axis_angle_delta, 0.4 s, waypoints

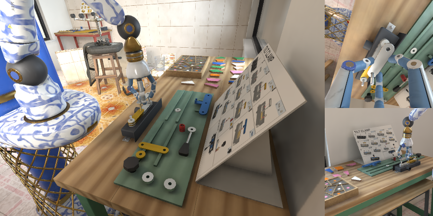R 406 161 939, 9 0 -100, 100 -1 9, 40, tips 0 -20 146, 27 16 145, -27 17 146. Base. Camera 703 -356 1246, -34 79 -52, 93 36 -6

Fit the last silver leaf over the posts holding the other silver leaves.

position: 0.0 0.0 -1.2; rotation: 0.81 -0.46 -0.35 0.1; gripper: 2.5; thumb: 0.0 1.0 -0.4; index: 0.0 -0.5 0.0; middle: 0.1 -0.8 -0.2
base: 0.0 0.0 0.0
